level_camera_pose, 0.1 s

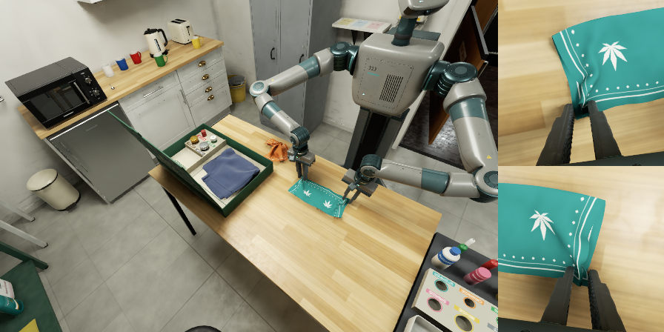R 176 959 771, 10 99 -9, -74 14 66, 22. L 363 959 620, -11 99 9, -74 -14 65, 22. Base. Camera 978, -8 74 67, 99 11 0
R544740443510599491426514566022 L591740405489599509426486565022 B500500500

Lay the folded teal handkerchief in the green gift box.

R544739443 L591739405
